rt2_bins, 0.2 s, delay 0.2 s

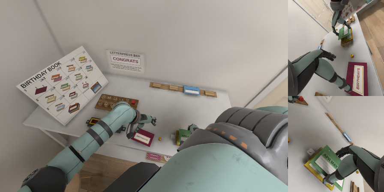R 108 -408 870, -2 -1 -100, 62 -79 0, 72, tips 12 -3 104, 18 81 105, 3 81 105. L 279 -257 904, 0 0 -100, 27 96 0, 81, tips 13 10 103, 18 -89 104, 3 -90 105. Base. Head -40 49. Camera 62 -53 1500, 49 -42 -76, -64 -77 1

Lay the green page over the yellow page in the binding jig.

0 128 128 125 128 128 127 75 128 128 128 128 128 128 128 128 128 128 128 128 128 128 128 0 128 128 128 128 128 128 128 128 128 128 128 128 128 128
